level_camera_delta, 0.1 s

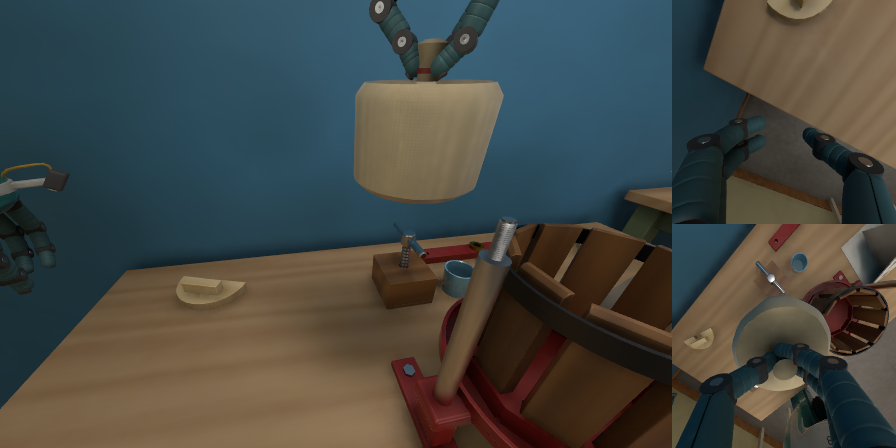R 83 -29 253, 4 100 -3, 86 -5 -51, 1, tips 0 -14 144, 12 -2 143, -12 10 147. L -428 215 264, 1 100 -3, 59 -3 -81, 40, tips 0 29 146, 12 -28 147, -12 -28 146. Base. Head 0 28. Camera 344, 0 47 88, 100 0 0

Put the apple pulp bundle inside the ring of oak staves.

R501496501500500500499t500527484i500493496m500468480 L492523499500539499500t500500500i500500500m500500500 B500500500
